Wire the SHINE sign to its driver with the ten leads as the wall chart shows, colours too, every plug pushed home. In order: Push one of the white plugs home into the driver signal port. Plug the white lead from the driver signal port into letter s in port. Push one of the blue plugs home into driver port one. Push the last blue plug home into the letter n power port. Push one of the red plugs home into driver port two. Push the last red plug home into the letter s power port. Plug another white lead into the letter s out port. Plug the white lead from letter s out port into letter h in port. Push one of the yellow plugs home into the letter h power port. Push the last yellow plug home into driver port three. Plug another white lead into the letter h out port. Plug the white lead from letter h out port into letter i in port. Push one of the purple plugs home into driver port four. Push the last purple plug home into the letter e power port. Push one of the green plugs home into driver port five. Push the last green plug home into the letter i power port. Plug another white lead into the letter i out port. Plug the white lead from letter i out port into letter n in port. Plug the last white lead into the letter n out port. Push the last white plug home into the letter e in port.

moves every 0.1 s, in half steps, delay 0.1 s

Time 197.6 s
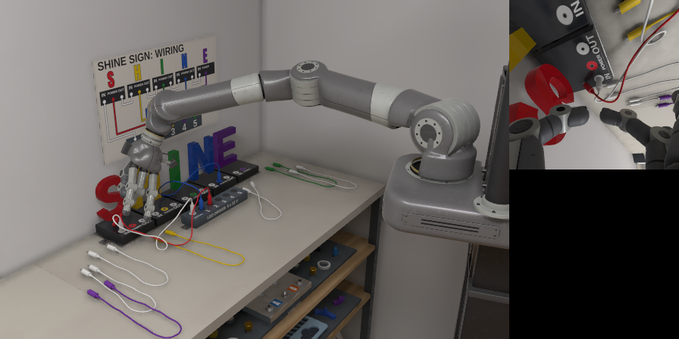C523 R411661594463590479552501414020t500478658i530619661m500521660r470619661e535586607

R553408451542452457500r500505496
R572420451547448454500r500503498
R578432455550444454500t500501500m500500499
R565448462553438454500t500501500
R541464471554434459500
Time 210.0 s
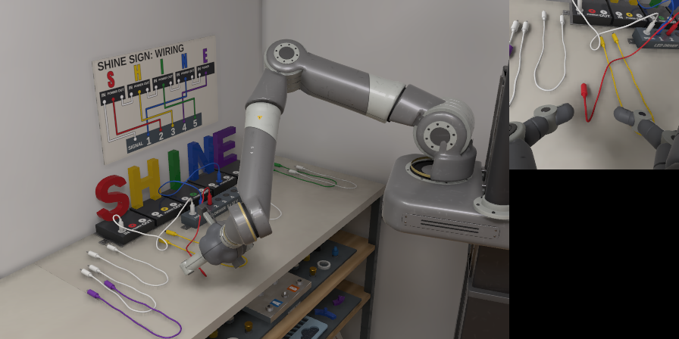C523 R469680543458570557572488568056t500459663i530625657m500538666r470624657e521567576

R501432499e522450507
R500436500e522454507
R500446503e520462504
R499460501e514472501
R500480500
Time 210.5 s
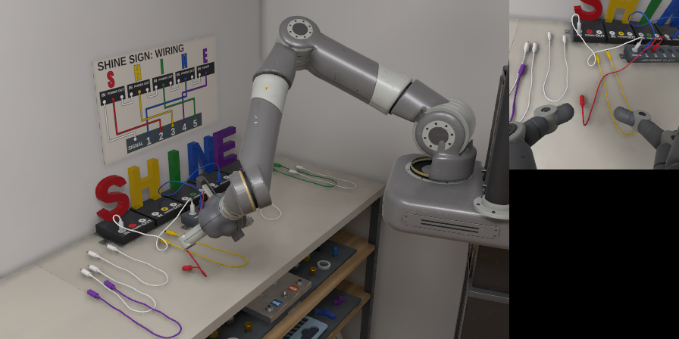C523 R469664543458570557572488568056t500459663i530625657m500538666r470624657e526556577

R500496500
hold
hold
R490526504507490499500t500505496m500493494
R475556512514478498500t500512494m500488494e476552500
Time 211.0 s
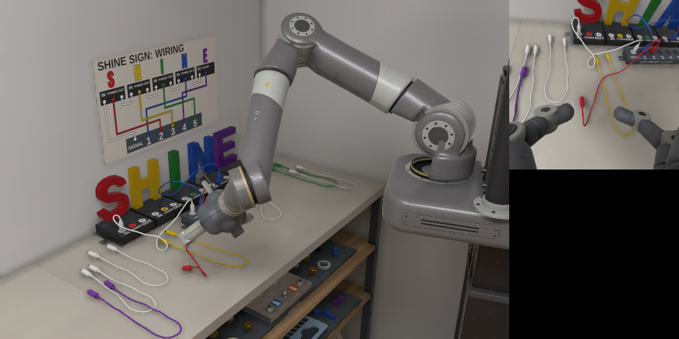C523 R469666543456569558570486570054t500460663i530625657m500537665r470624657e525557577

R458582519520470498500t500511495m500489495e470578509
R449592525520468498500m500491498e471590510
R462582518513478499500t500504499m500495500e480574510
R481562509504490502500t500503500m500495500e486554502
R499540501t500506501m500495500e492532500
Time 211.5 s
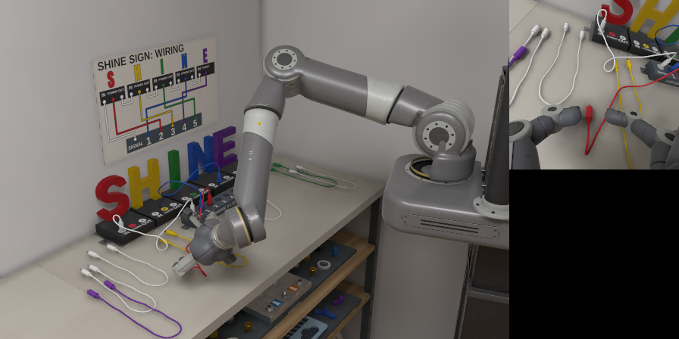C523 R458687548446562556554475580029t500472657i530625657m500524660r470624657e519577578

R509526498t500504499i500499501m500496498r500499500e494520497
R512518495t500511496i500494505m500486492r500497503e497510500
R510514496t500501500i500501500m500499500r500501499e497512500
R507510499t500506498i500497502m500489496r500497502e497510497
R504506499t500499502i500503497m500506504r500501499
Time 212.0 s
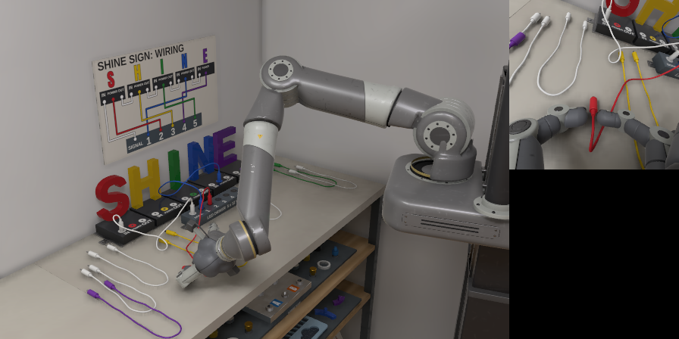C523 R461692547445562556554475580013t500479656i530623659m500515657r470622659e518580577

R503504500i500502498m500505503r500504496
Rt500498502r500505496
R500500500r500505496
hold
Rr500501499
R500498500r500501499
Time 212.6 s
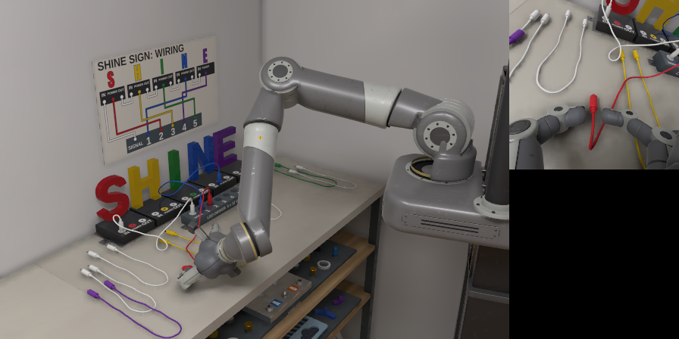C523 R461692547445562556554475580018t500478658i530624657m500520660r470624658e518581577

R501498499
R501498499r500502498
hold
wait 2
Rt500505500m500495500r500502498
hold
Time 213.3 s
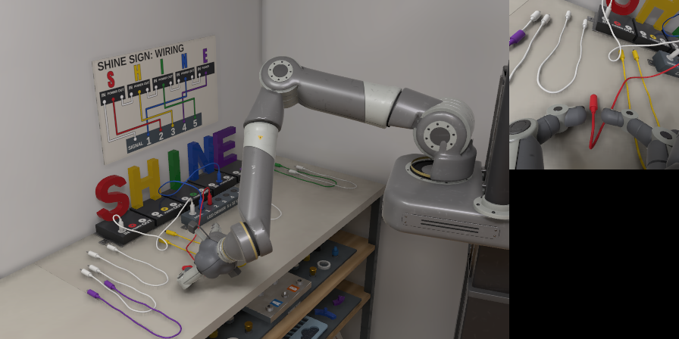C523 R461692547445562556554475580018t500478658i530624657m500519660r470622659e518580577

Rt500505500m500495500
Rt500504500m500495500
Rt500504500m500495500
Rt500504500m500495500
Rt500504499m500495500
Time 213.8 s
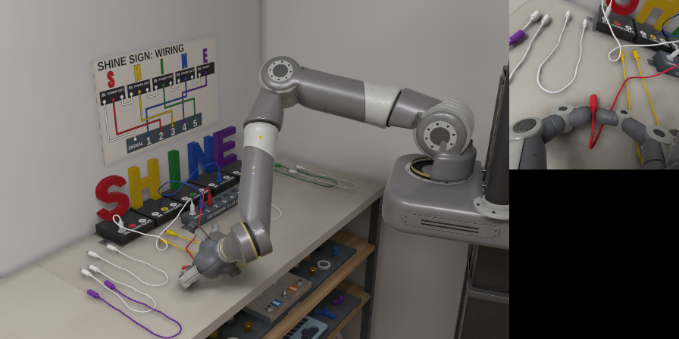C523 R461692547445562556554475580003t500485658i530624657m500511660r470622660e518580577

Rt500504499m500495500
Rt500505499m500495500
Rm500500499
Rt500504497i500500501m500494496
Ri500498502m500493496r500501499
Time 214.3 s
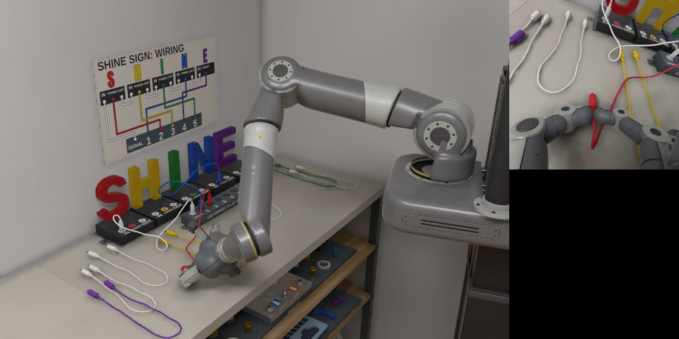C523 R461692547445562556554475580000t500487659i530625657m500510661r470622660e518580577

Ri500496504
Rt500504497i500495505r500499500
Rt500505497i500495504m500492496
Ri500498502m500491496
Rt500506496m500490495r500502498
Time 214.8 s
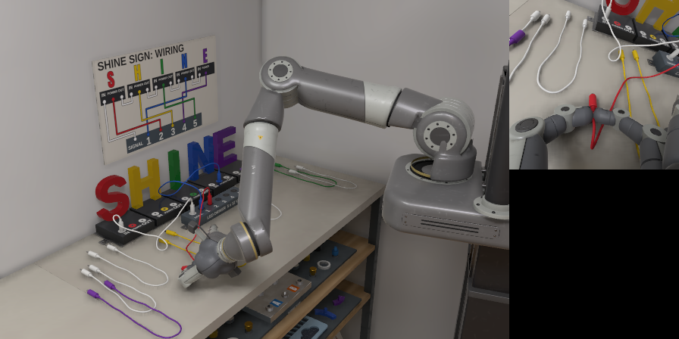C523 R461692547445562556554475580000t500486659i530616664m500509660r470616664e518580577

hold
Rt500507496i500502498m500489494r500504497
Rm500488494
Rt500508495m500487493r500504497
Ri500501499
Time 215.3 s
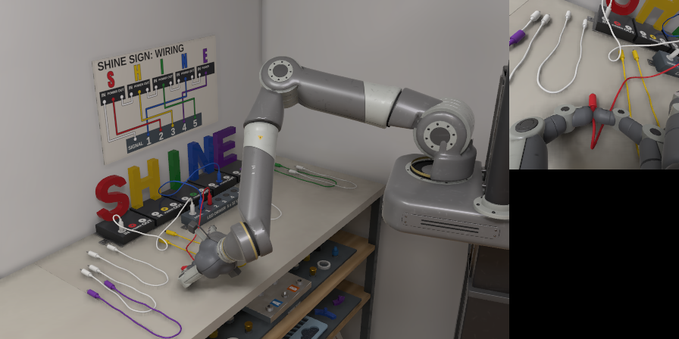C523 R461692547445562556554475580000t500486659i530615665m500509661r470618663e518580577

Rt500509495m500486492
hold
Rt500510494m500485491r500499501
hold
Rt500511493i500503498m500483490
hold
Ri500502498m500482489r500499501
hold
Rt500513492i500499500m500481487r500498501
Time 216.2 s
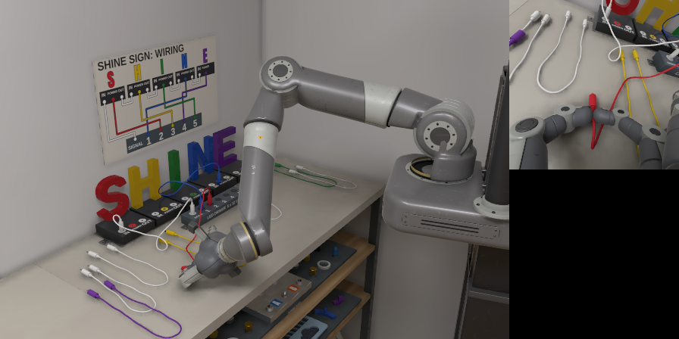C523 R461692547445562556554475580000t500486659i530616664m500509661r470617663e518580577

Ri500496503m500480487
Rt500513491i500494504m500479486
Rt500514491i500494504r500496503
Rm500478485r500494504
Rt500515490i500497502r500494504
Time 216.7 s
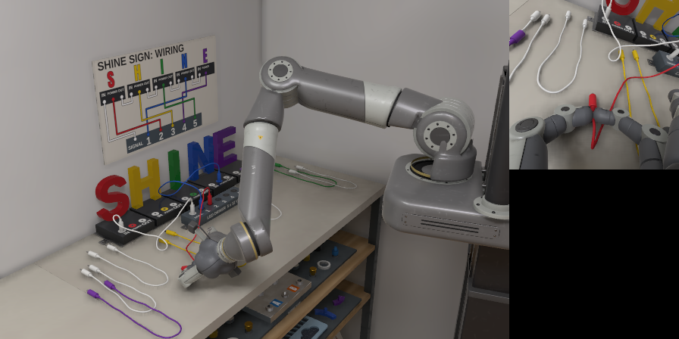C523 R461692547445562556554475580000t500486659i530610668m500509661r470614666e518580577

Ri500497502m500477484
Rm500476483r500496502
hold
Rt500516489i500498501m500475482r500497502
hold
Rt500517488i500498501m500474481r500498501
Ri500515489r500515490
Ri500520486r500520485
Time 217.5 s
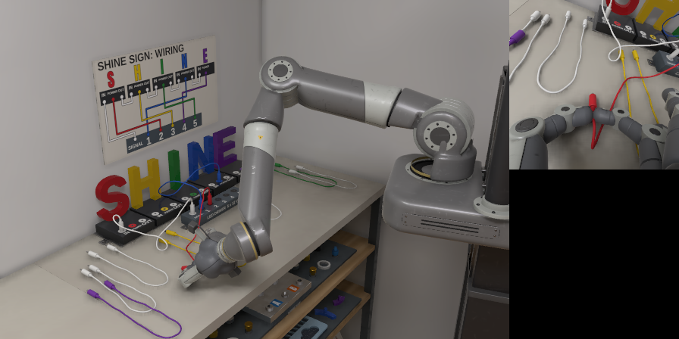C523 R461692547445562556554475580000t500486659i530608669m500509661r470608669e518580577

Rr500518486
Ri500509492
hold
Ri500502498
hold
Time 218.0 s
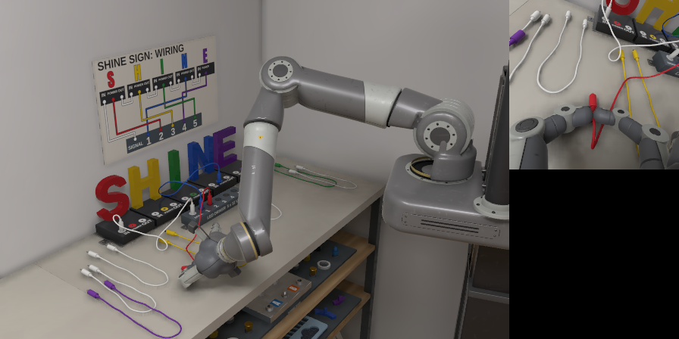C523 R461692547445562556554475580000t500486659i530626655m500509661r470626656e518580577

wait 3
R499470501
R496436504499502499500e516452512
R488406514495518494500e525432515
R475390526488538490500e527424505
R459390535481556488500e522442504
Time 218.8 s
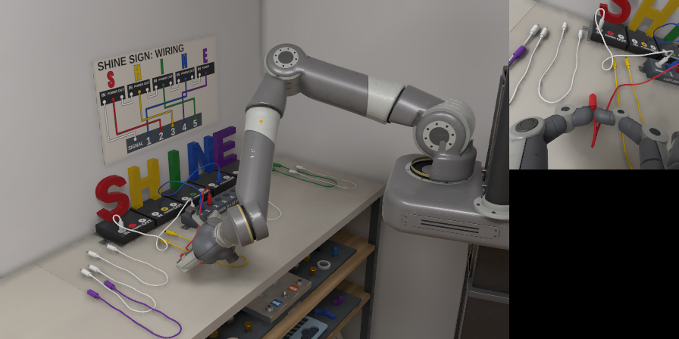C523 R459676549452565559561476576000t500486659i530626655m500509661r470626655e522566579

R454402542474570486500e514468501
R453420543471572486500e505484493
R453434543471568492500e496494487
R456446543472566496500e491510490
R457456548472566499500e489522494
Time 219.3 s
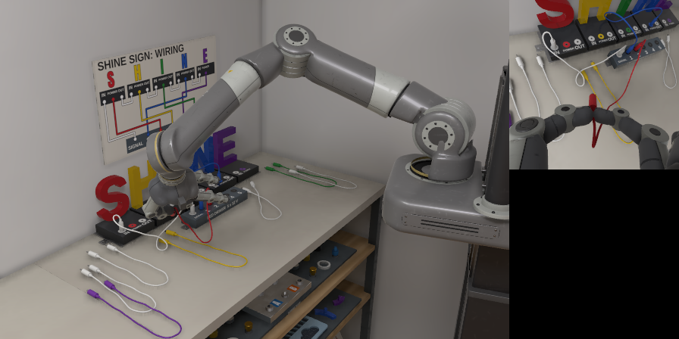C523 R448654560498583555594482531000t500486659i530626655m500509661r470626655e523563578

R457462550472566502500e486530494
R455466552470566506500
R454472553470570511500
R453474559471574518500e488544511
R453482562472578523500e497560532
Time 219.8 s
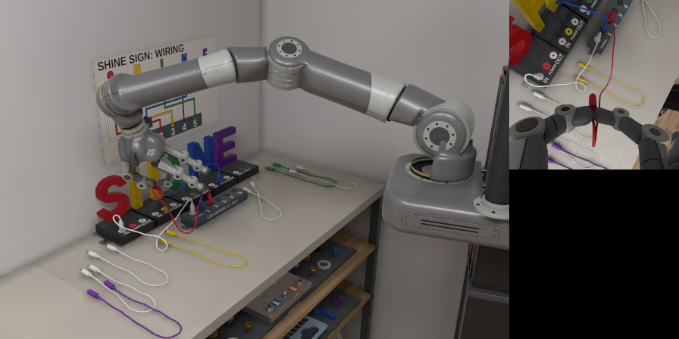C523 R436644573520596522595487470000t500486659i530626655m500509661r470626655e519573576

R454492569473582527500e505556547
R450504570474584531500e521534559
R444518570481584536500e536522575
R440538571487582539500e545524588
R440564565493570536500e542528576
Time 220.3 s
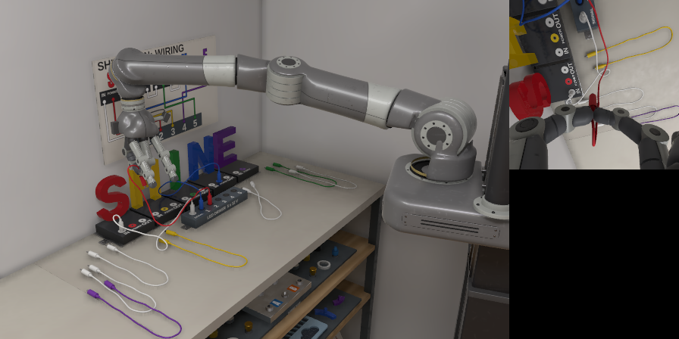C523 R422646590496599491548494412000t500486659i530626655m500509661r470626655e524584592

R451590550497542524500e515546535
R465598532501516513500
R479582516
R493558504
R503542492
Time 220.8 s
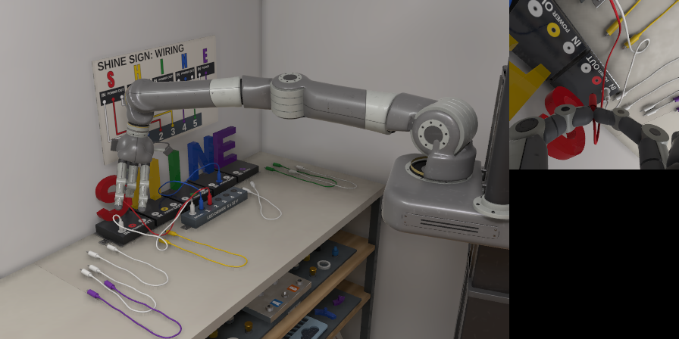C523 R412668600480597491523496403000t500486659i530626655m500509661r470626655e524596594

R508532485
R506520486
R505508490
hold
hold
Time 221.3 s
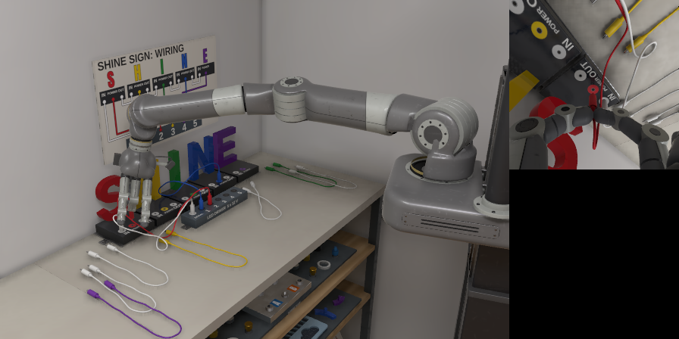C523 R413675597479597492523497403000t500486659i530626655m500509661r470626655e526597597

R500500500
hold
R500502500
R499508501
R497514500
R500514500
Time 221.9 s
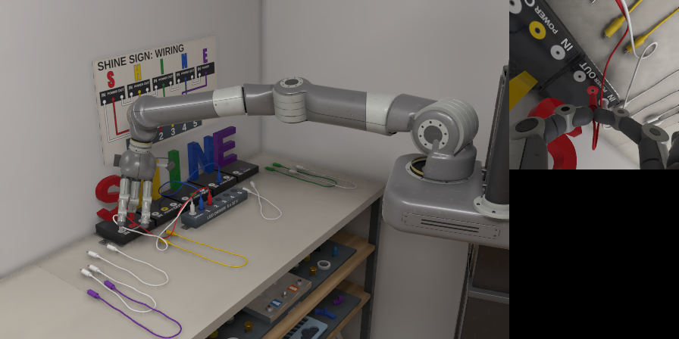C523 R413676598479597492523497403000t500486659i530626655m500509661r470626655e526598596

R500510500
R501508501
R501510499
R500510500
R500508500
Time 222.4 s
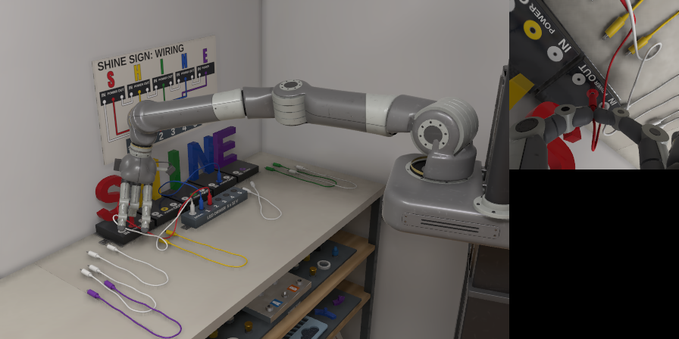C523 R413679597478597492523497403000t500487659i530626655m500509661r470626655e526599596

R500510500
hold
hold
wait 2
R500512500t500506497i500497503m500492496r500497503
R500516500t500515491i500494505m500478485r500494505
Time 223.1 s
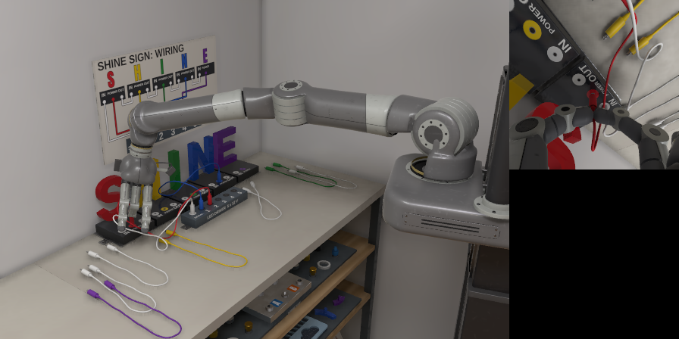C523 R413679598478597492523497403000t500487659i530626656m500509661r470626656e526599596

R500520500t500523484i500493506m500467473r500493506
R500524500t500525481i500493506m500463468r500493506
R501528499i500492506r500492506
R501534499i500492506r500492506
R500532500i500492506r500492506
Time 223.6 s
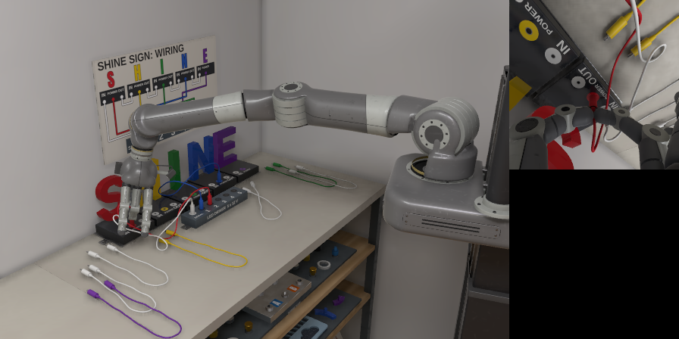C523 R413681598478597492523498403000t500487658i530615665m500509660r470614665e526600596

R501536499i500492505r500492505
Ri500492505m500463469r500492505
Ri500492505r500492505
R501530499i500492505r500492505
R501526499i500492504r500492504
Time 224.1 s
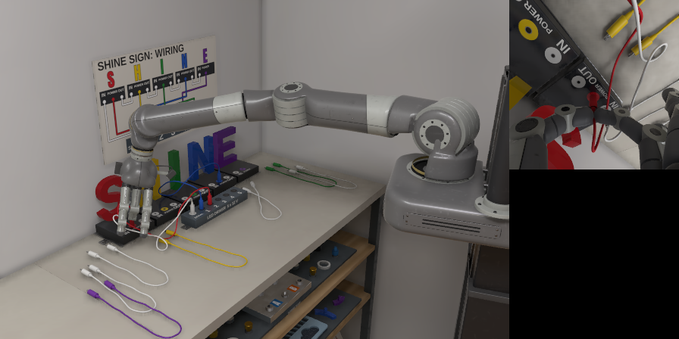C523 R413681598478597492523498403000t500487658i530603672m500510660r470603673e525600596

R501524499
R501524499499500499500i500496502
Ri500496502r500497501
hold
Rt500524482i500498501
R501520499t500517487i500507496m500473479r500507497
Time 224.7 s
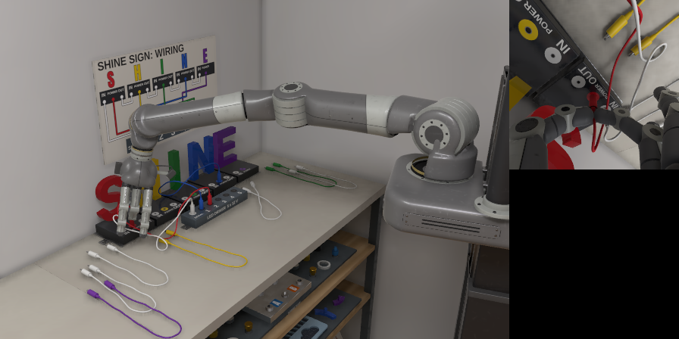C523 R413681598478597492523497403000t500487658i530595676m500510660r470595676e526600596

R501516499t500502496i500517491m500494493r500520489
R501510499t500490500i500522487m500510499r500522486
R501506499t500489501i500519487m500514500r500522484
R500500500t500488502i500513490m500515502
R501490501t500494501i500509492m500507502
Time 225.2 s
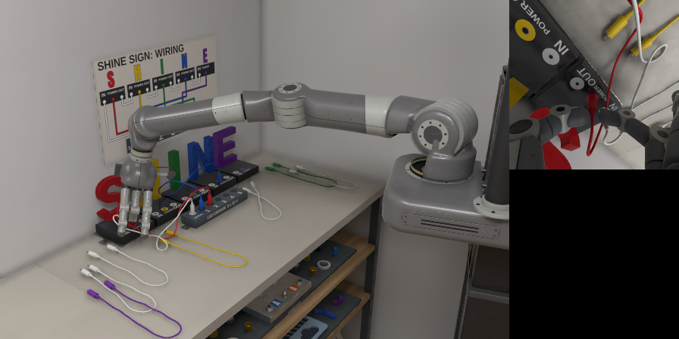C523 R413682597478597492523497403020t500478658i530619662m500521659r470622659e526600596

R504468499t500498500
R509442498500498500500
R516410488500484500500t500501500m500499500
R524394476499466499500e518450519
R529400463500440497500e507466507
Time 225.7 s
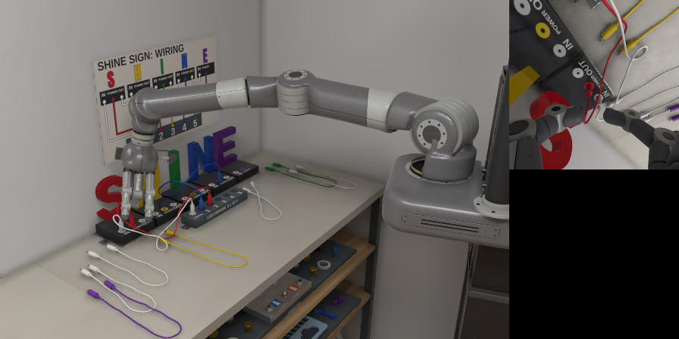C523 R417664595479597489535497406024t500476658i530624657m500522660r470624657e529590601

R532418452502418496500e493480493
R530440443502408493500e483486472
R530454438503406492500e475490461
R530468429506406492500e472496458
R533482424509406492500e475502461
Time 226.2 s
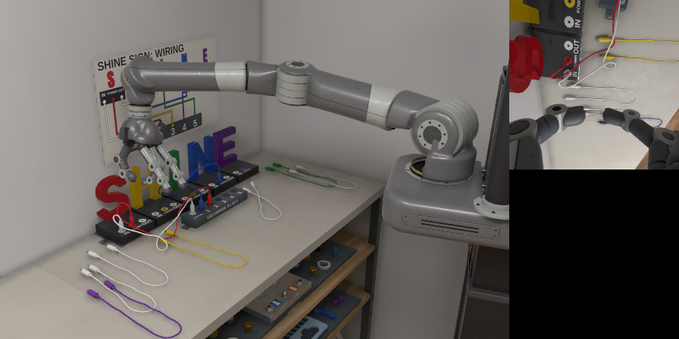C523 R426647579497598483593497464023t500476658i530624657m500522660r470625657e526586596

R536496415513408494500
R537510407517410495500
R539530400523416498500
R542550397527424500500e489520485
R537572407527440503500e487538485
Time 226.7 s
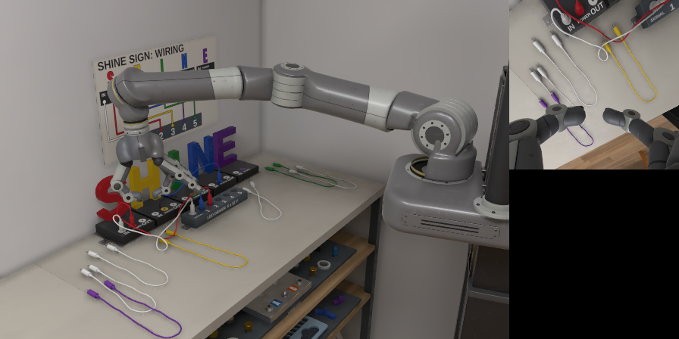C523 R436653554506600505590492543023t500476658i530624657m500522660r470625657e523587590

R529590422524458505500e489540485
R521606443518476508500e488554487
R512610462511488506500e491562487
R504592483e495552488
R499564499501498501500e496538493
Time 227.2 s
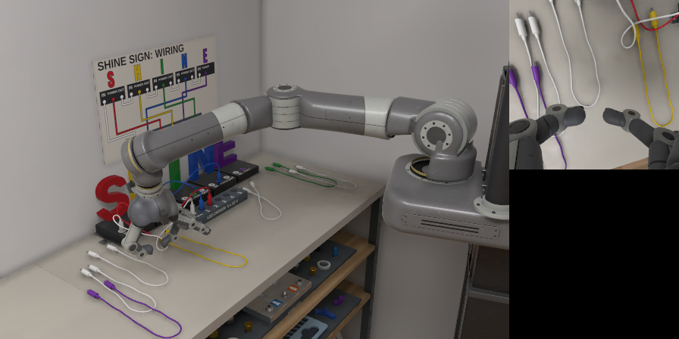C523 R441680541499598521578488561023t500476658i530624657m500522660r470625657e520602586

R497530503e501520499
hold
hold
hold
R501526501
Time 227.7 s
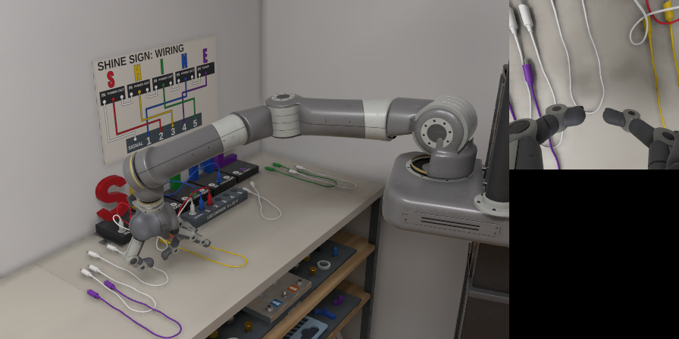C523 R441683541498598521578489561023t500476658i530624657m500522660r470625657e520604586

R501552501499502499500
R501556499
R500540500e500528494
R501526499e504524499
R501514499
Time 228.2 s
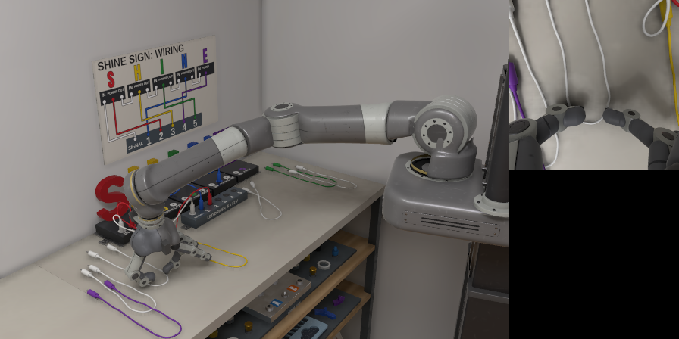C523 R441695541499598520579488561023t500476658i530624657m500522660r470625657e520611584

R508506490
R517502480
R528500466
R536500454
R541502447e496498493
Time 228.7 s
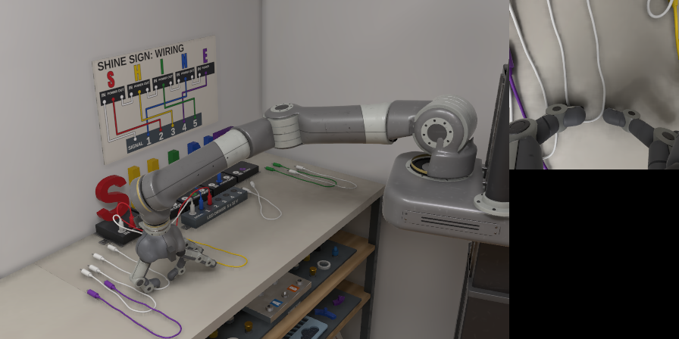C523 R446696534498598520579489561023t500476658i530624657m500522660r470625657e520610585

R542500445e496498493
R541500447e492498485
R539500448e492494485
R541502447t500499501e492490485
R542502448e490496480
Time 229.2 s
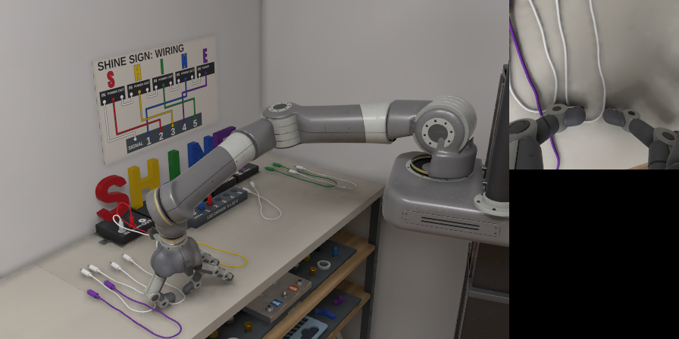C523 R458696519498598520579489561023t500476658i530624657m500522660r470625657e519609582

R542500448e491494481
R536500451e488496475
R511496468
R486490488
R479472498
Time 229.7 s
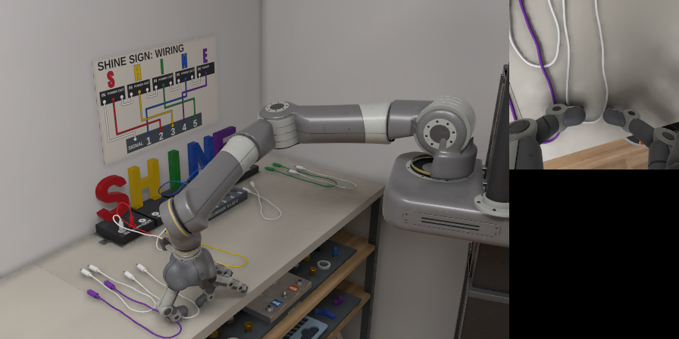C523 R463695509499598520579488561023t500476658i530624657m500522660r470625657e516607577

R484454501
R485442508e500466506
R482440519496498501500e507470523
R467446544477498507500e531470572
R453452564455496514500e557476616
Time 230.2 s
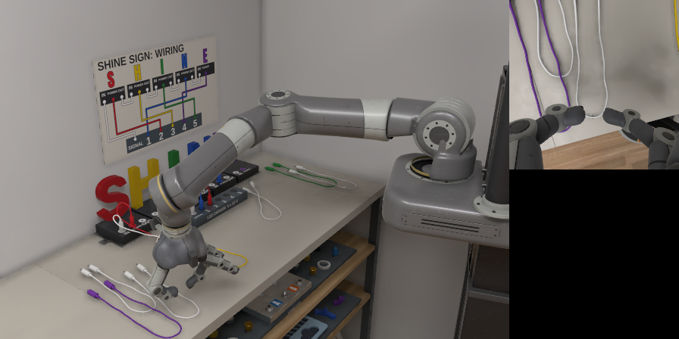C523 R457681513496599513578495562023t500476658i530624657m500522660r470625657e518598583

R441460581466496523500e556472603
R431476587497498532500e536468557
R430494575534498537500e504466504
R441508562565498536500e469460445
R449512551583498532500e447460400
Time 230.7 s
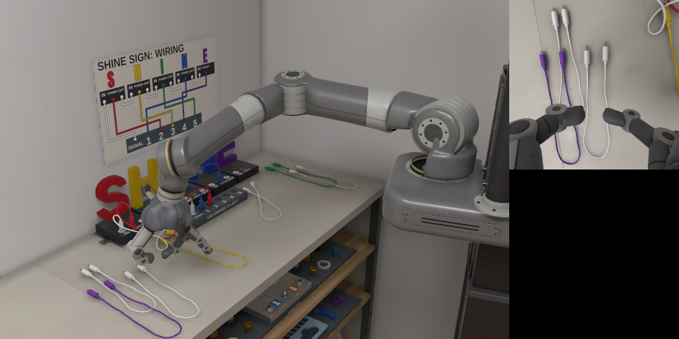C523 R439675534469592522574509567023t500476658i530624657m500522660r470625657e523589592

R457520542591496531500e439484371
R463520531580496525500e452510382
R471518524554496518500e469524415
R484514518531498510500
R494506508
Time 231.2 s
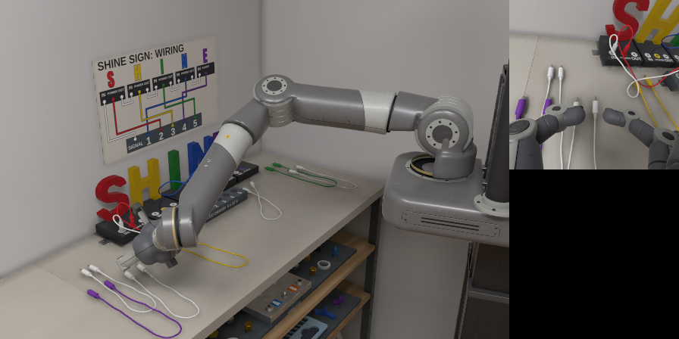C523 R430679544453558566573483567023t500476658i530624657m500522660r470625657e513590568

R500502500504500502500
hold
hold
hold
R508522503
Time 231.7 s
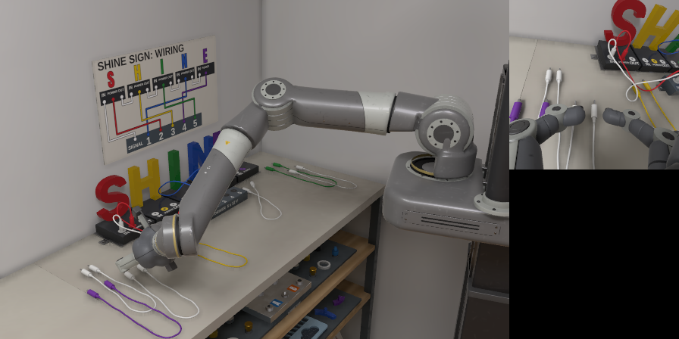C523 R430680544453557567573482566023t500476658i530624657m500522660r470625657e513591567

R515546505500498500500
R518554505
R515550505e499530501
R508540506
R495526510
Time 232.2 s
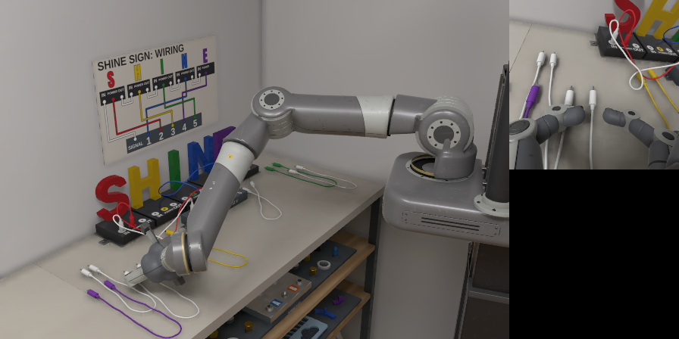C523 R434692546452556567572482567023t500476658i530624657m500522660r470625657e513598567

R487512515
R484506518
R481502523t500500499
R482504522e502508509
R487504515e501510504
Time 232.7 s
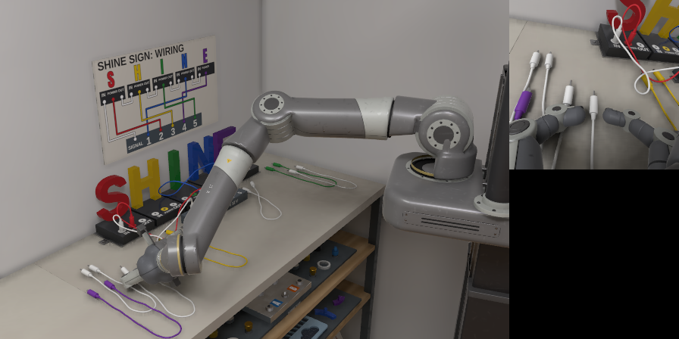C523 R429694550452557567572482567023t500476657i530624657m500522660r470625657e513600568

R494506505e500508500
R499508501e500508500
Rt500499501
hold
Rt500499502
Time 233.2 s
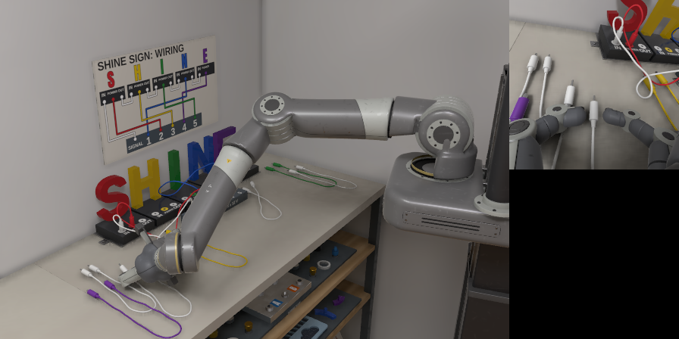C523 R428694551451557567572483567022t500477657i530624657m500522660r470625657e513600569

hold
hold
Rt500498502
hold
hold
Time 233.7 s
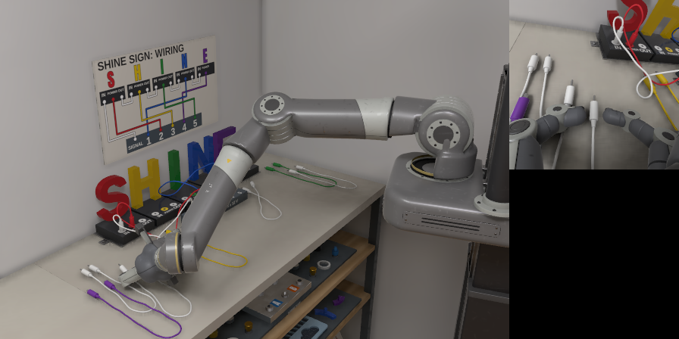C523 R428694551451557566572483567022t500477658i530624657m500522660r470625657e513600569

hold
Rt500504501m500495500
Rt500505500
Rm500495500
Rt500504500m500495500
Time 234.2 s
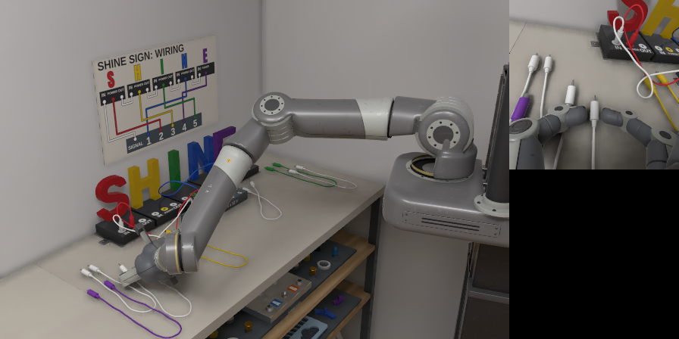C523 R428694551451557566572483567016t500479658i530624657m500518660r470625657e513600569

Rt500503500m500495500
Rt500503500m500495500
Rt500504500m500495500
Rt500504500m500495500
Rt500504500m500495500
